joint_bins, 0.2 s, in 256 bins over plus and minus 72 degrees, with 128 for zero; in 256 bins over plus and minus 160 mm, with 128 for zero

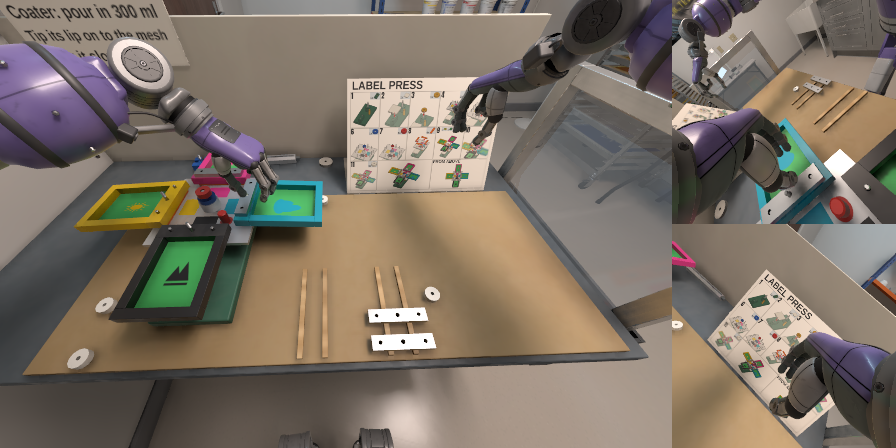R joints 142 59 -109 86 93 -55 14, 618 -304 229, 0 0 -100, 97 25 0, 39, tips 15 20 124, 24 73 125, 6 74 125, -10 40 66. L joints 117 48 -84 87 121 -75 -66, 520 147 165, 3 -2 -100, 17 98 -1, 31, tips 15 -24 124, 24 -69 125, 7 -69 126, -10 -40 66. Torso joints 389. Base. Head -3 50. Camera 177 -3 464, 65 -3 -76, -4 -100 0

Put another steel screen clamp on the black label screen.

128 128 128 128 128 128 128 105 128 128 128 128 128 128 128 128 128 128 128 128 127 123 128 137 127 126 127 82 128 128 128 128 128 128 128 128 128 128 128 128 128 128 128 128 128 128
